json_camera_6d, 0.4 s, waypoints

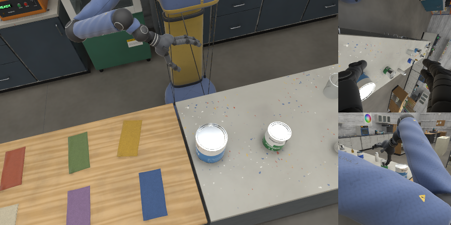R 89 -286 1186, 82 27 50, 54 -66 -52, 145, tips 0 -85 177, 15 83 178, -15 83 178. Camera 1210, -9 -56 -83
{"arm": {"position": [0.089, -0.286, 1.186], "rotation": [-0.185, -0.698, 0.692, 0.536, -0.662, -0.524], "gripper": 0.145, "thumb": [0.000, -0.085, 0.177], "index": [0.015, 0.083, 0.178], "middle": [-0.015, 0.083, 0.178]}}

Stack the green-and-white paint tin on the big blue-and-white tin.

{"arm": {"position": [0.218, -0.201, 1.192], "rotation": [-0.125, -0.447, 0.886, 0.642, -0.717, -0.271], "gripper": 0.145, "thumb": [0.000, -0.085, 0.177], "index": [0.015, 0.083, 0.178], "middle": [-0.015, 0.083, 0.178]}}
